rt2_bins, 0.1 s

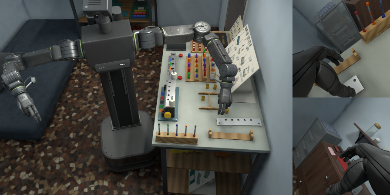R 442 -372 292, 31 14 -94, 85 40 34, 71, tips 13 -3 105, 20 81 105, 5 81 106, -8 34 56, -18 33 50. L 442 519 115, -3 -10 -100, -97 26 0, 63, tips 12 -2 105, 20 -77 106, 5 -77 105, -8 -34 55, -18 -33 50. Base. Camera 1298 59 1190, -69 6 -72, 17 98 -7

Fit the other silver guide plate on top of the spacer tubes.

0 128 128 128 128 128 128 27 128 128 128 128 128 128 128 128 128 128 128 128 128 128 128 134 144 122 130 127 128 57 128 128 128 128 128 128 128 128 128 128 128 128 128 128 128 128 128 128
